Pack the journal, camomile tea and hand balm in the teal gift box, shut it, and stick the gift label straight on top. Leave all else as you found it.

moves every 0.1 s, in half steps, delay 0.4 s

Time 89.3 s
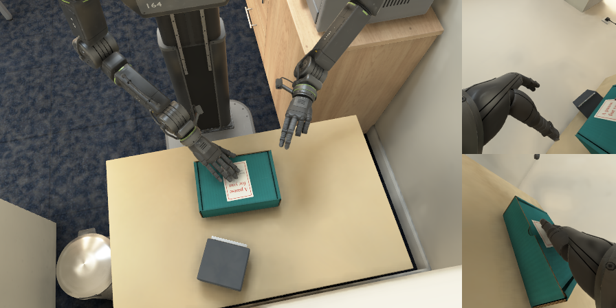C567 R482748350518597485575477438022t547587563i522621582m506623591r486621584l466604571e401692415 L530708347478562424523578558080t513511603i520412605m505410605r491466555l482467550e586653436

Rm500498502l499501498
Rm500499502r500498502
Ri500499501m500498503r500498502
Ri501499501m501497504l500501499
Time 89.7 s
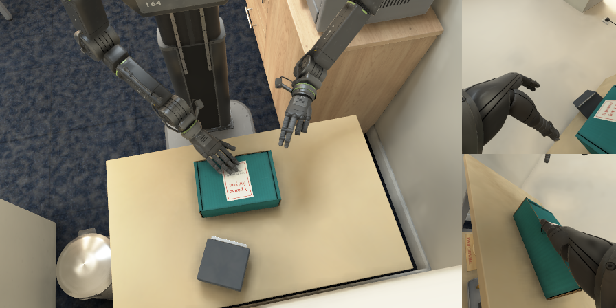C567 R482752355518597485574476438026t547587563i522621581m503631583r485623580l467604571e401691419 L530707348479562424523579558080t513511603i520412605m505410605r491466555l482467550e586653436

Rm501496505r500498502l500501499
Ri501499501m501495506
Rr500497502l500501499 L497498498
Ri501499500m501495507r500498501
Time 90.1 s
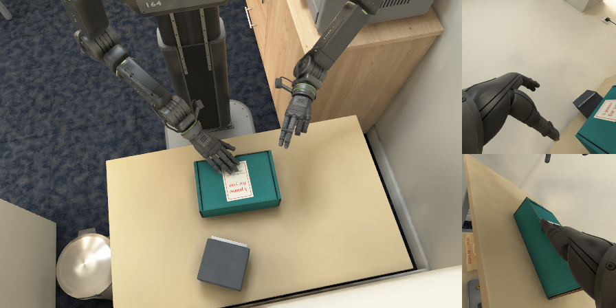C567 R482752355519597484574475438027t547587563i522622580m503632581r485624580l466603572e401691420 L530708348479562424523579558080t513511603i520412605m505410605r491466555l482467550e586653436

Ri501499500m501494507r500497502
Ri501499499r500498500 L498500499
Ri501500498m501494507
Ri501501497m501493507r499500498
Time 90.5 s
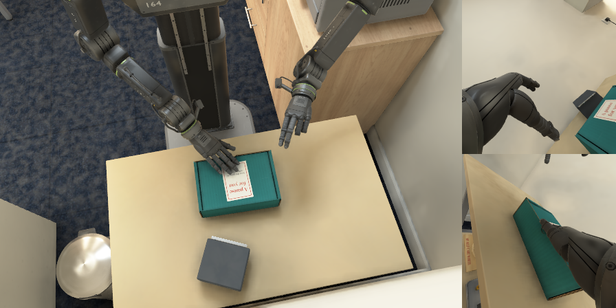C567 R482752355519597484574475438026t547587563i522621581m503631583r485622581l466604571e401691420 L530707348479562424523579558080t513511603i520412605m505410605r491466555l482467550e586653436

R496494502i501500497m501494507r499500498
R493470503i500499501r500498501
R481440507i499500501m501492509r500500501
R464412514i499502500r500502500
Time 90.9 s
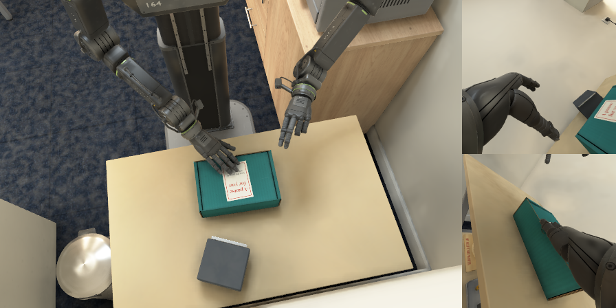C567 R482752355519597484574475438026t547587563i523621579m504631583r485623580l466604570e401691420 L530707347479562424523579558080t513511603i520412605m505410605r491466555l482467550e586653436

R442400521i499500502m500500499r500501501
R424402531i500498503m499504495r501498503
R416418532m499505495
R420438533i500499501
